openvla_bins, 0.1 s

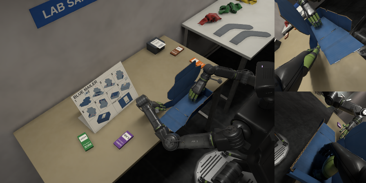R 429 45 1669, 6 65 76, -73 55 -41, 58, tips 15 11 124, 21 84 125, 4 84 125, -13 86 122, -28 88 109. L 117 161 1585, 0 75 66, -70 47 -53, 28, tips 55 -104 74, 27 -140 101, 5 -153 102, -18 -145 98, -39 -120 88. Base. Camera 2186, -7 -65 -76

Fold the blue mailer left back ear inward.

128 128 128 128 128 128 157 128 128 128 128 129 128 128 128 128 128 128 128 128 128 128 132 135 123 126 128 127 74 128 128 128 128 127 127 128 128 128 128 128 128 128 128 128 128 128 128
